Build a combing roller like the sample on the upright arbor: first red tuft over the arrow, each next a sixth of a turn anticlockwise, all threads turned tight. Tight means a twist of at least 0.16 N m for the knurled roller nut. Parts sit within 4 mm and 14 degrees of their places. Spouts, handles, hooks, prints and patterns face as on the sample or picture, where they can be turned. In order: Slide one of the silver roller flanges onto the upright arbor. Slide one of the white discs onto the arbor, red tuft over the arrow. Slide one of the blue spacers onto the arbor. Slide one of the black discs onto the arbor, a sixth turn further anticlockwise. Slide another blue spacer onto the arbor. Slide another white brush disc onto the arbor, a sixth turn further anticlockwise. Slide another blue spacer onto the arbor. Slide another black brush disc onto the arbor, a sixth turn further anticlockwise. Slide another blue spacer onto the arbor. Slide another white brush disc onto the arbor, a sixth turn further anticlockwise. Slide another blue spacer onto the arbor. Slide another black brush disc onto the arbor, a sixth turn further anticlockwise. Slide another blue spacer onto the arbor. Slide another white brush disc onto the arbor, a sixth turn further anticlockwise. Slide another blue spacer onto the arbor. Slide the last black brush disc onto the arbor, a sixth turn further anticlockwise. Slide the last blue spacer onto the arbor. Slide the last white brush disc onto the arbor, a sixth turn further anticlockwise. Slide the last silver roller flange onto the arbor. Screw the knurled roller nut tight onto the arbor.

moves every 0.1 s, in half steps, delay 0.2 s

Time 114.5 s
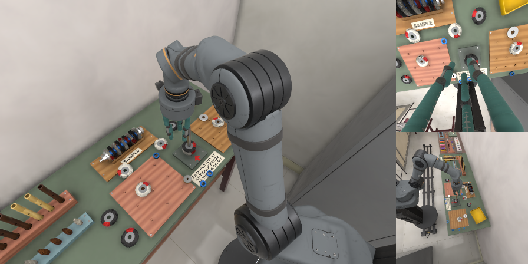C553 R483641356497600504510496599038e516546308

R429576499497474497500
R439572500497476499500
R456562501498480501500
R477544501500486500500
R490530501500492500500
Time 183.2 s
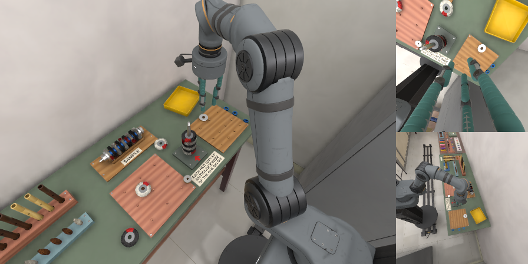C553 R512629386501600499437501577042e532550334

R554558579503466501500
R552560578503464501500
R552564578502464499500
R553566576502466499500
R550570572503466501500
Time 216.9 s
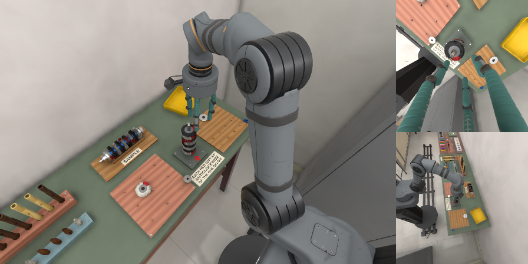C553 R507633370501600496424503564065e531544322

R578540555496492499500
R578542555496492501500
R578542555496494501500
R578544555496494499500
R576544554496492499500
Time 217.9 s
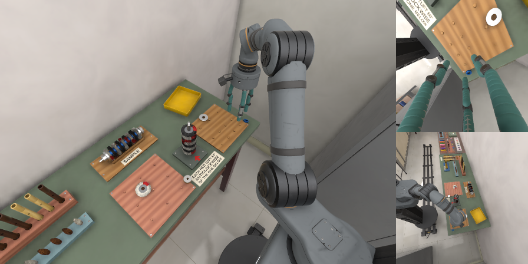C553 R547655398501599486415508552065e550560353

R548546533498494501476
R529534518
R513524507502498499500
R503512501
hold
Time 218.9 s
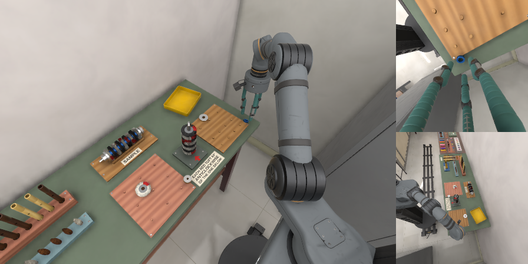C553 R562669408502599483412509547041e560573366

R501516497
R501522496
R499522496
R499518496
R501514497
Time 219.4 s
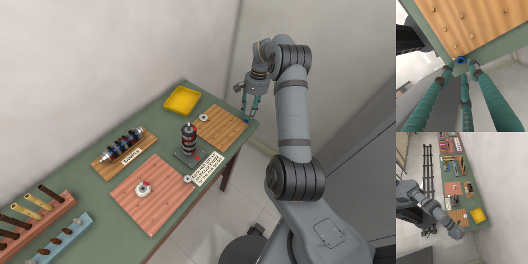C553 R562673407502599483412510547041e560574366

R501510497
hold
hold
hold
R501500502500500500485
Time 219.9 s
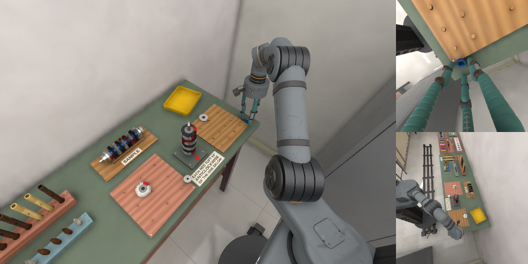C553 R562675407502599483412509547041e560575367

hold
hold
hold
hold
hold
R499500498500500500493
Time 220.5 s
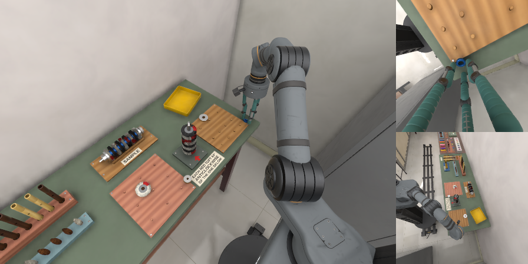C553 R562675407502599483412509547031e560575367

R499500498500500500504
hold
hold
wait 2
R499486503
R497468503
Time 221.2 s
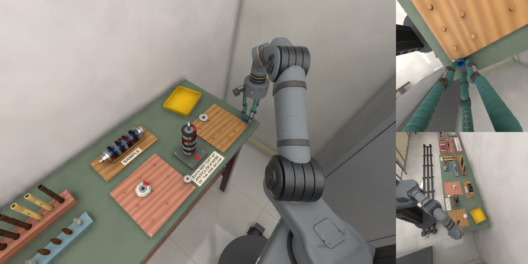C553 R562675407502599483412509547030e560575367

R481446493505500496500
R462432478508500493500
R440428464508500491500
R434432456508498491500
R433438454508498491500e437450427
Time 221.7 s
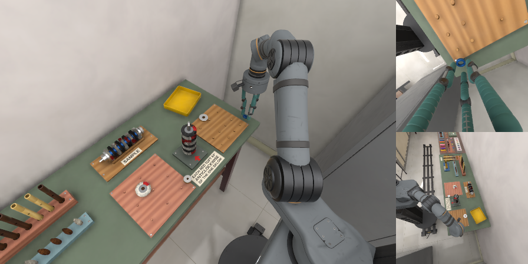C553 R558665405504599487412509547030e556567361

R432440452508500491500
R427442449508500491500
R427444449508500491500
R428446451508500491500
R428446451508498491500
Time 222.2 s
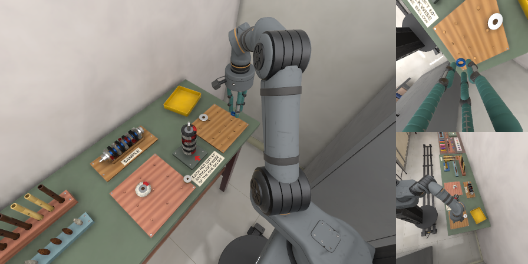C553 R538646391512599497413512547030e538551337

R427448449508498491500
R427448448508500491500
R427450448510500491500
R427452448510500493500
R427454448508500493500
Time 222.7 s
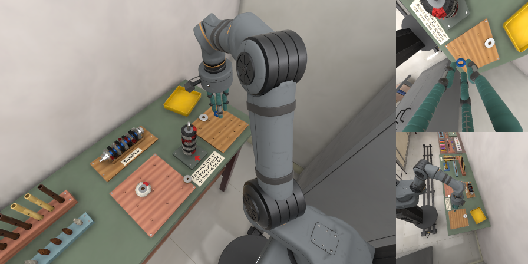C553 R518632378520598506414514548030e527544319

R427456449508498491500
R436466455508498491500
R444478461506500494500
R462494474503500497500
R481508487501500497500
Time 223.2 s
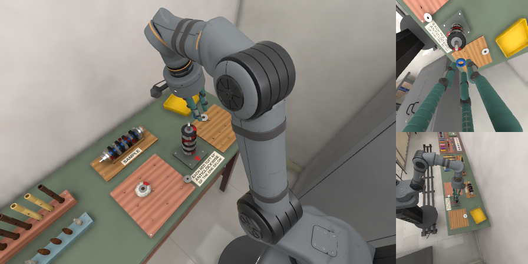C553 R500620364526595515414516549030e517543308

R494510495
hold
hold
hold
hold
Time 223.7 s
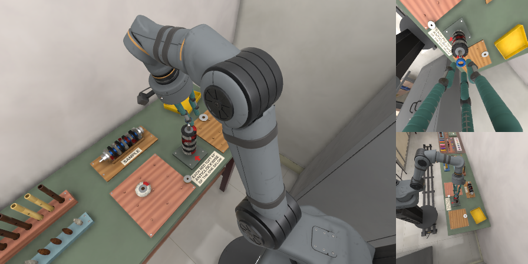C553 R496621361528595516415517549030e516544307

R501508502
R501516502
R501526502
R500532500
R500534500
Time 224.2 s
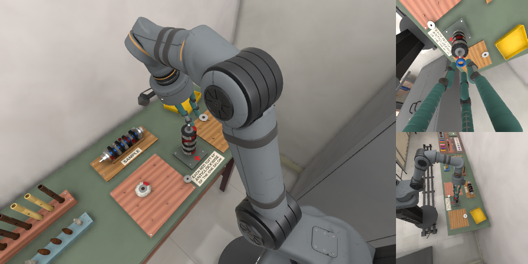C553 R496623361528595516415517549030e515544307

R500534500
R500530500
R500520500500500500512
R500510500
R500506500
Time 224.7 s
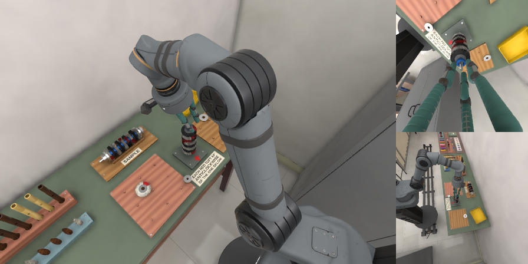C553 R496632361528595516415517549030e514545308

hold
hold
hold
hold
hold
R500482500500500500525
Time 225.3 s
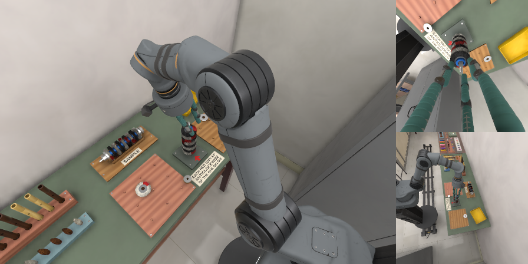C553 R496633361528595516415517549042e513546308

R497462497
R486448488
R471450474
R450480453
R432516438
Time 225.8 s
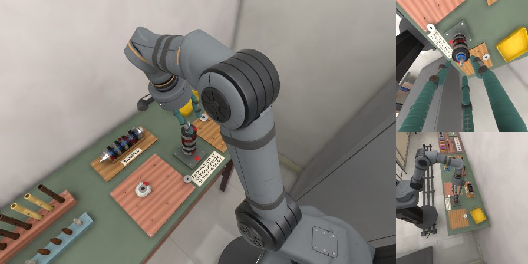C553 R493624359528595516414517549066e514544305

R425544429497500503500
R426556431493500511500
R431564434492502515500
R432566438491502518500
R432572438491502518500
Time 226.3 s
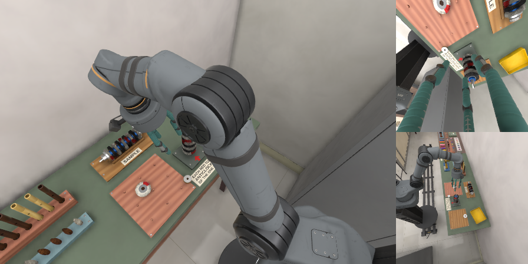C553 R475634341523597513414514549067e504547299

R435574441491502519500
R438578444491502519500
R444582448491500518500
R456580459491500518500
R468574472492502515500
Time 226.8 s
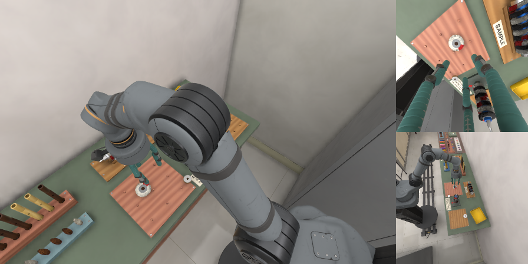C553 R458655325509600504413505549067e496552296

R484554488495502512500
R492534496496500508500
R498516501
hold
R503500501501500502500
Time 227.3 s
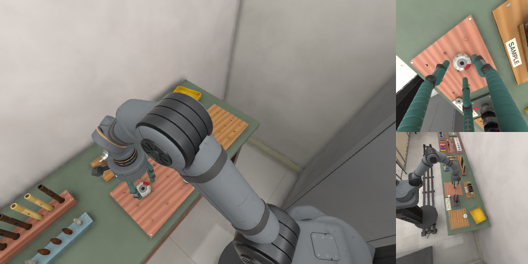C553 R453668321501600499413501550067e492557297

hold
hold
R498500501
hold
hold
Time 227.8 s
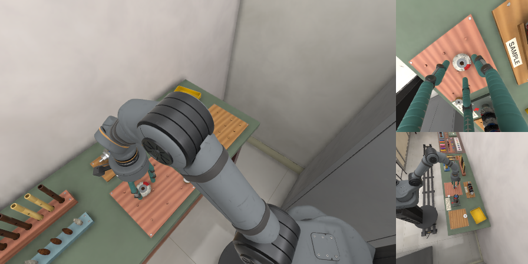C553 R454668321500600500413500550067e493556297

R500508500
R500516500
R499522498
R499524498
R500520500
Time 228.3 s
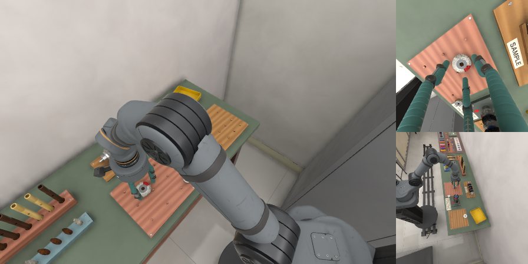C553 R454671321500600500413500550067e492558298

R501514502500500500482
R500508500
R500504500
hold
hold
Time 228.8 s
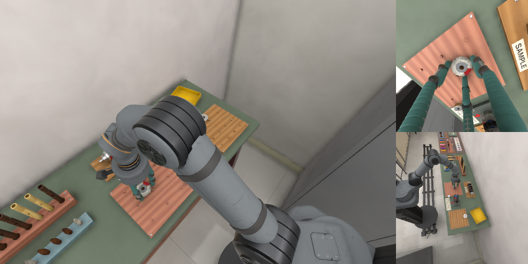C553 R454674321500600500413500550054e490559299

hold
R500486500500500500494
R500468500
R503440503500496500500
R509418510500494500500
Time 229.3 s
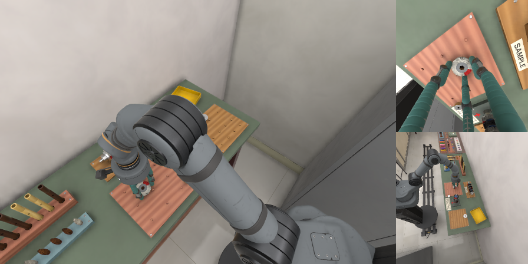C553 R454671321500600500413500550052e492558298

R521408519499494498500
R530408528499494498500
R539414538499494498500
R547420544499494498500
R553426548499492498500
